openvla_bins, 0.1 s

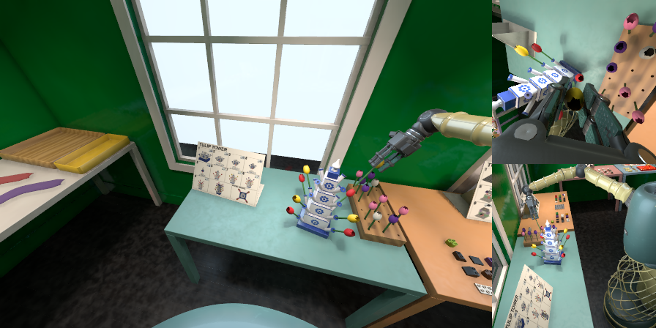R 584 1 760, -49 70 52, 84 54 6, 28. Base. Camera 792, 0 -79 -61

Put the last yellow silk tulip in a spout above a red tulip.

120 134 131 128 128 128 56 128 128 128
